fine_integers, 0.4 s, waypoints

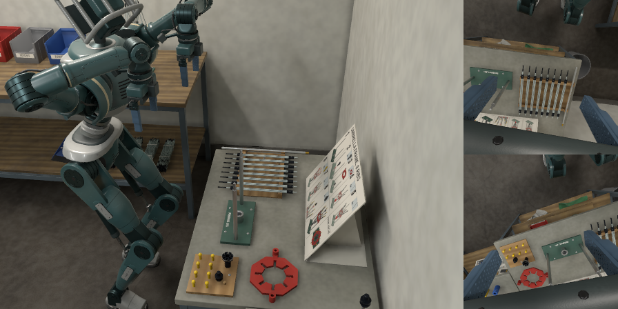R 299 -288 431, 0 0 -100, 0 100 0, 110. L 351 -17 443, 0 0 -100, 0 100 0, 110. Base. Camera 841 -1405 1149, -20 79 -58, 97 23 -2
29894,-28794,43125,25,31401,-22,11000,35147,-1672,44316,-9,31399,-27,11000,0,0,0

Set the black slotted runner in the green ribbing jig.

29974,-28902,43068,25,31412,3,11000,35215,-1783,44344,-7,31409,-4,11000,1905,-3830,-129
